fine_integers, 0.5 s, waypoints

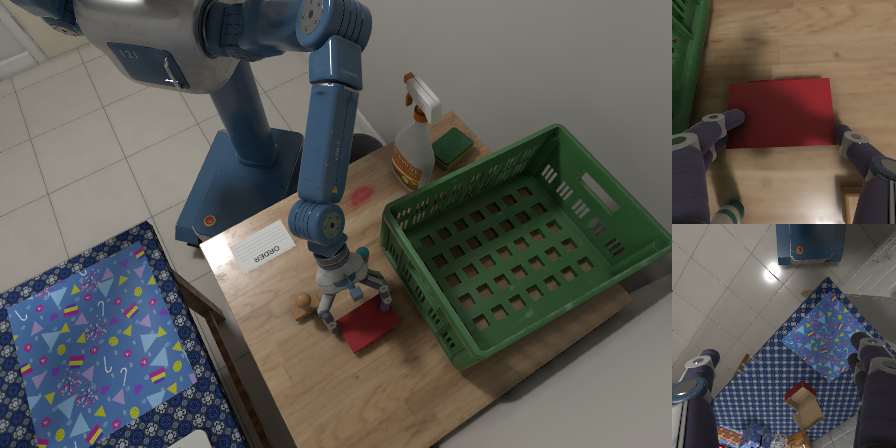R 549 -226 1246, 0 0 -100, 0 100 0, 126, tips 0 -75 146, 12 74 147, -12 74 147. L 593 593 893, 35 39 -85, 66 -75 -7, 96, tips 0 58 146, 12 -47 147, -12 -64 146. Camera 785 632 1690, -41 -15 -90, -24 97 -5
54878,-22647,124569,-2,-31381,-16,12610,0,-7488,14559,1151,7362,14675,-1152,7362,14675,59320,59312,89328,-26277,-9578,-6986,9576,0,5762,14554,1151,-4687,14664,-1152,-6361,14553

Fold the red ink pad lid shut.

54960,-22513,124586,-1,-31395,0,12610,0,-7487,14560,1151,7360,14675,-1152,7360,14675,59369,59421,89612,-26428,-9702,-7045,9812,0,6032,14553,1151,-4936,14656,-1151,-6593,14545
